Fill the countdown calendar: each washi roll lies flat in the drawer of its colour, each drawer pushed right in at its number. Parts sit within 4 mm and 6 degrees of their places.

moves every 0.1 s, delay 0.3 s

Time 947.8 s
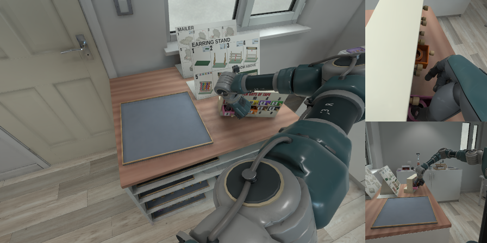C548 R564633385495591541593519470036t515512625i515582626m506543574r490540566l479539559e588546317 E450548

R493478492500502502500
R492475493499505504500
R493478495498506504500
R494483496498505504500
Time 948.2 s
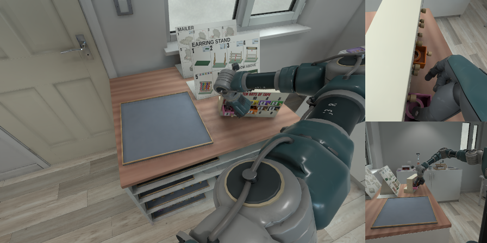C548 R562628384495591541593519469036t515512625i515582626m506543574r490540566l479539559e589545316 E450548

R496490498499504503500
hold
hold
hold
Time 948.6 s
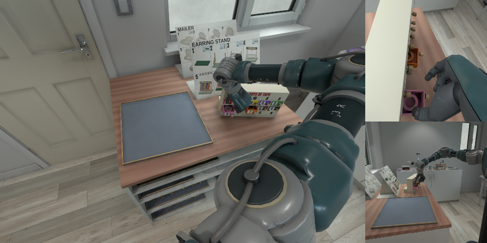C548 R559620382493592539589523462036t515512625i515582626m506543574r490540566l479539559e590544315 E450548

R501497497500502502500t500495500i500505500e502502498
R501495495501506504500t500489500i500511500e504503496
R502491493501510507500t500485500i500515500
R502489491501513509500t500487500i500513500
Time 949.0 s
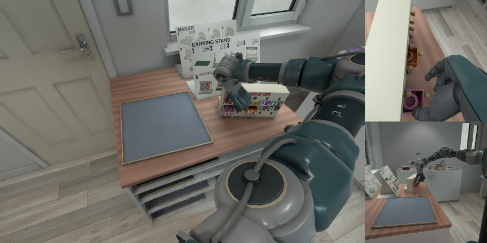C548 R559620382493592539589524461036t515512625i515582626m506543574r490540566l479539559e590544314 E450548

R502487490501515510500
R502487490502516510500
R501487491503516510500
R501488492503515509500
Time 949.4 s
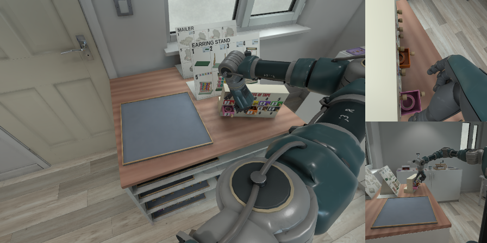C548 R560617380489590542578534448061t515495625i515599626m506543574r490540566l479539559e593544311 E450548

R499489494504515509500
R497491498504516509500
R496494502505516509500
R494498505506516508500
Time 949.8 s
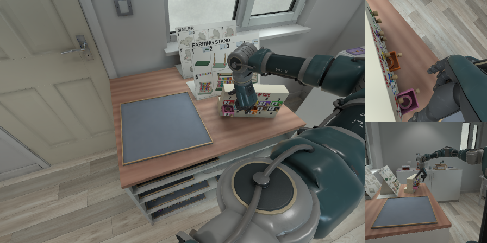C548 R561612377488587548559546434063t515494625i515600625m506543574r490540566l479539559e596543306 E450548

R494503507506516508500
R493506508506515507500
R494507509507515507500
R493507508508516507500e500506501
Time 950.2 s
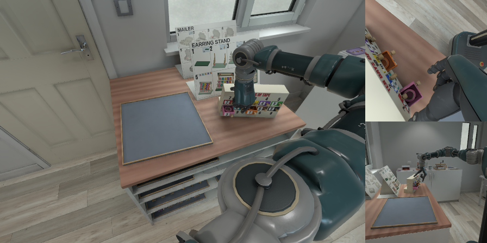C548 R559610379490581558536557426063t515494625i515600625m506543574r490540566l479539559e598543304 E450548

R494508508508516506500e500506501
R494507507507514505500e498505504
R495506505506511504500
R496503503504508503500
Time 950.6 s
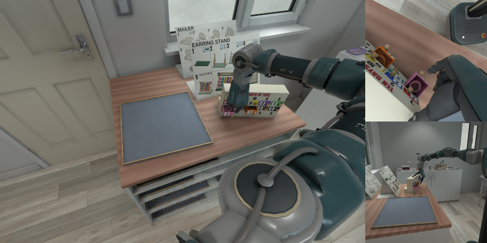C548 R557612383496574567512567427063t515494625i515600625m506543574r490540566l479539559e598544304 E450548

R499502501502504501500
R500500500
hold
hold
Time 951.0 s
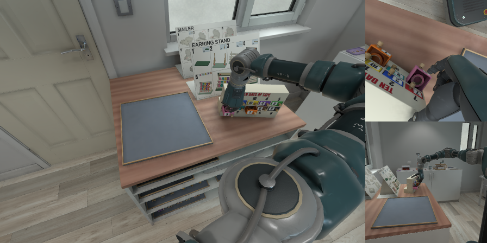C548 R555615386503569572498573431063t515494625i515600625m506543574r490540566l479539559e598545305 E450548

R499502499501500500500
R498506499502500500500
R499510499503500500500
R499512498504500500500
R500513497504500500500
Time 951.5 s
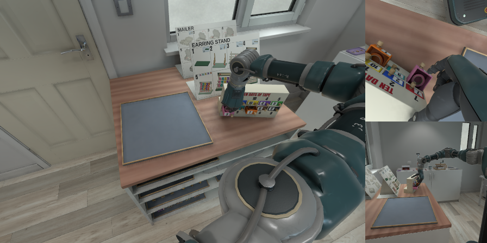C548 R555616386503568573498573432063t515494625i515600625m506543574r490540566l479539559e597545305 E450548

R500513498504500500500
R500512499503500499500t501508502
R500511499503500499500t501513503
R499507500503500500500t501517504
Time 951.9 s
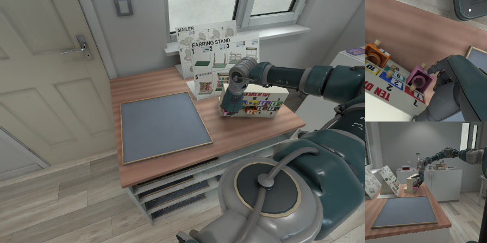C548 R555620386503563578498578437072t514485622i515600625m506543574r490540566l479539559e598545305 E450548

R499502500503500500500t501521505
R500501500502500500500t501522504
R500501500501500500500t501522504
R500502500501500500500t501522503i500496501
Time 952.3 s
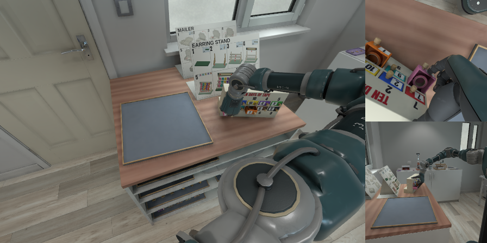C548 R555621387503557582498582443074t515483621i515601625m506543574r490540566l479539559e599544304 E450548

R500503500501500500500t501522503i500494502
Ri500492502
Rt501521503i501490503
Ri501489503
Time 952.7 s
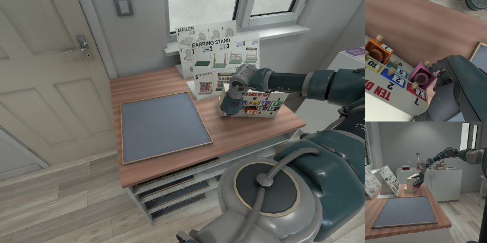C548 R555620388503554584498584446070t515489623i515606624m506543574r490540566l479539559e599544303 E450548

Ri501489503
Rt500521504i501489503
Rt500522504i501489503
hold
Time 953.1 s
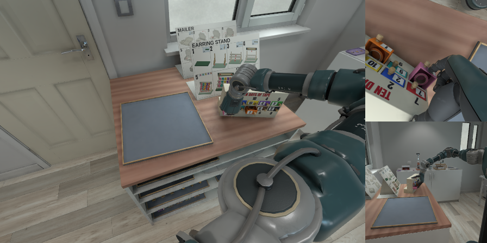C548 R555620388503554584498584446069t515490623i515603624m506543574r490540566l479539559e599544303 E450548

hold
Rt500524504i501491502
R500504500501500499500
R500504501502500499500
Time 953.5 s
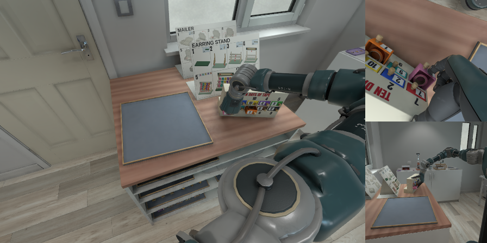C548 R555620387503554584498584446068t515489623i515600625m506543574r490540566l479539559e599544303 E450548

R500504501503501499500t500525504
R500504501504501499500
R500504501503500499500t501524503
Rt501524503i502493501
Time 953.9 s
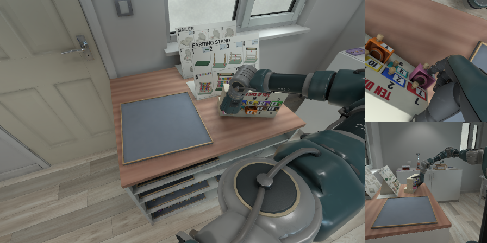C548 R555620388503552585498585448066t515490624i515599626m506543574r490540566l479539559e599544303 E450548

R500504500t501524503
Ri502494501
hold
Rt500525503
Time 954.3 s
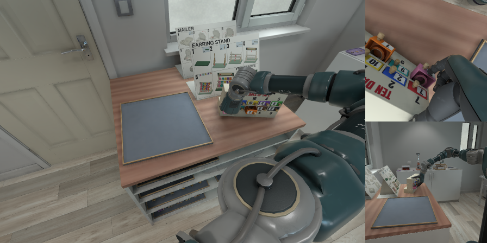C548 R555620388504549587498587451065t515491624i515599625m506543574r490540566l479539559e599544302 E450548

R500504500502500499500
R500504501503500499500i501494502
R500504501503500499500
R500504500502500500500
R500504500i500492502
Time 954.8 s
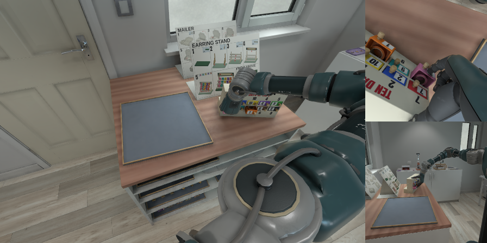C548 R555620389504547588498588453065t515492624i516600625m506543574r490540566l479539559e599544302 E450548

hold
R500504500
Ri501492502
R500504500501500499500t501524503
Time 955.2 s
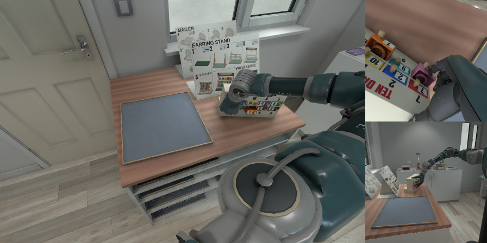C548 R555620389503545589498589455065t515492624i515600625m506543574r490540566l479539559e600544302 E450548

R500504500502500499500
R500504501503500499500
R500504501503500499500
R500504501503500499500
R500505501504500499500
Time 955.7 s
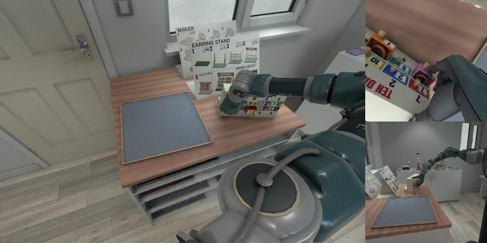C548 R555620389503544590498590456064t515493624i515600625m506543574r490540566l479539559e600544302 E450548

Rt500522502
hold
hold
R500504501502500500500t500521502
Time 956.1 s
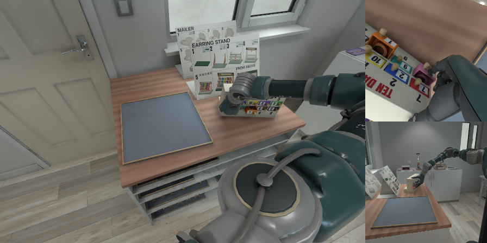C548 R555620390503540592499592460063t515494625i515600625m506543574r490540566l479539559e600544302 E450548

R500504501504500500500
R500504501505500499500
R500504501505501499500i502493501
R500504502505501499500
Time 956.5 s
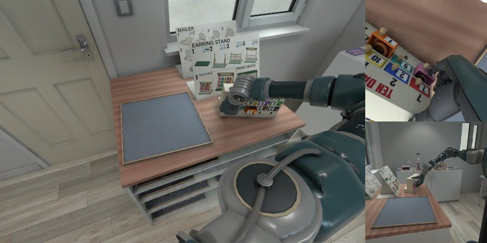C548 R555620390503537593498593463063t515494624i515599626m506543574r490540566l479539559e600544301 E450548

R500504502505500499500i502495501
R500504502506500499500i501495501
R501505502506500499500
R501505502506500499500t501519502i501495501
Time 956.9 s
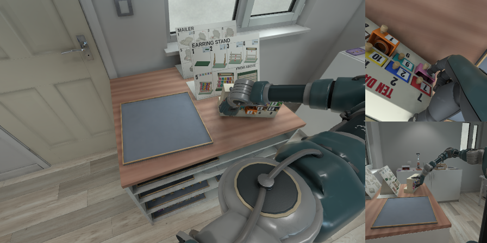C548 R555620391504531595499595469061t515495625i515598625m506543574r490540566l479539559e600544301 E450548

R501504502506500499500i501496501
R501504502506500499500t501518502
R501504502505500499500i501497501
hold
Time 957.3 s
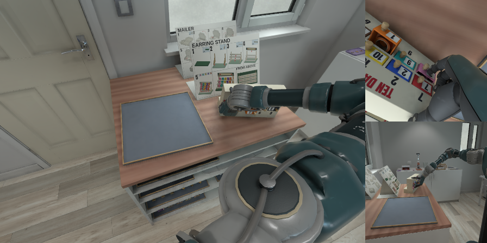C548 R555621392504524597499597476061t515495625i515598625m506543574r490540566l479539559e600545301 E450548

R500503500502501500500t500517502i501498501
hold
Ri501499501
hold
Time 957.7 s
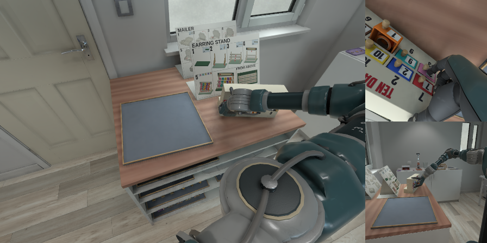C548 R555621392503519598500598481061t515495625i515598626m506543574r490540566l479539559e601547301 E450548

R501503500501500499500t501516502i501500500
R501503501502500499500
Ri500501500
Rt500515502
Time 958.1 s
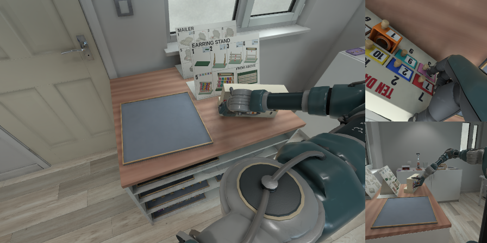C548 R555621392504519598499598481060t515495625i515598626m506543574r490540566l479539559e601547301 E450548

R500504500i501501500
Rt501514502
Rt501514502
R500503500i501502499
R501502499498501499500t500514502i501503499
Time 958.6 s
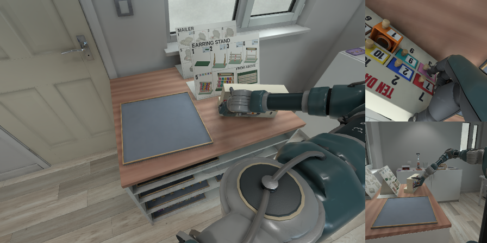C548 R555621392504518598499598482061t515495625i515598626m506543574r490540566l479539559e601547301 E450548

R500499498495500500500t500510502i501506498
R500493498494500500500t500509502i500506499
R500488498495500500500t501507502i500502500
R500487499495500500500t501504501e501498497
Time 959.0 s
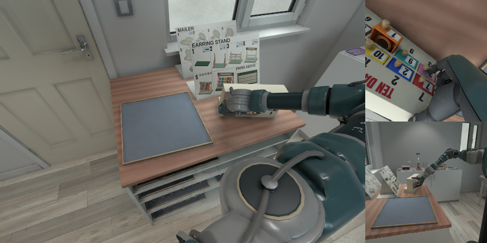C548 R555621392504520598500598480062t515495625i516600625m506543574r490540566l479539559e600547301 E450548

R499490499496500500500t501498500i500498501
R499494499t500492498i499499500
Rt499491498
Rt500493498
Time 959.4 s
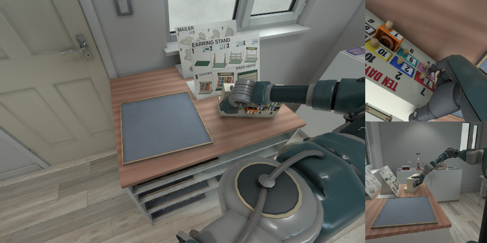C548 R555617391504528596499596472057t515501626i516603625m506543574r490540566l479539559e601544299 E450548

R499500499
hold
hold
R498500499
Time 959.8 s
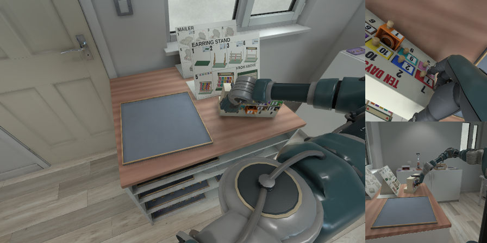C548 R555616391504528596499596472064t515492624i515599626m506543574r490540566l479539559e601544298 E450548

hold
hold
hold
R499497495
R499495491499500500500
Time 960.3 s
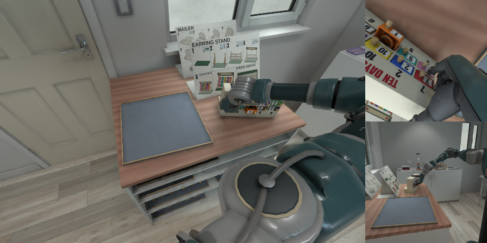C548 R555616391504528596499596472065t515491624i515599626m506543574r490540566l479539559e601544299 E450548

R500491487499499499500
R500490485498497498500t500505501i500501500
R501492487494493497500t500510501i500495500
R503496490491490495500t500513500i500491499
R504499493490488493500t500510499i500491499
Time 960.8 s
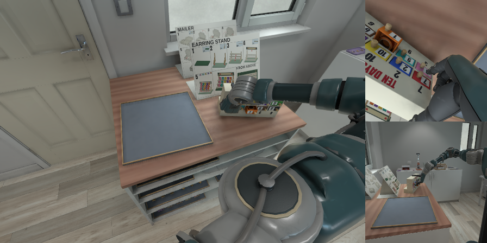C548 R555614388503529596500596471065t515491624i515599626m506543574r490540566l479539559e602543296 E450548

R503500494489487492500t500510499i500491499
R503500495489486492500t500512500i500489500
R503500495490486491500t500513500i500487500
R503501494490487490500t500511500i500488500
